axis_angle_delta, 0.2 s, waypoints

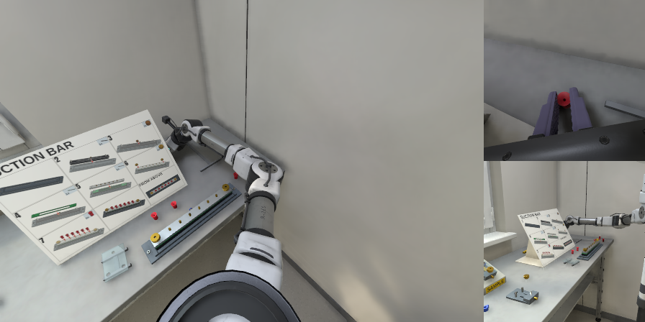R 938 232 23, 33 69 -64, 90 -43 0, 16. Base. Head -9 46. Camera 250 -13 598, 69 -11 -72, -16 -99 0

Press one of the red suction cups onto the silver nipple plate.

position: 0.0 -0.1 0.5; gripper: 0.0
base: 0.0 0.0 0.0
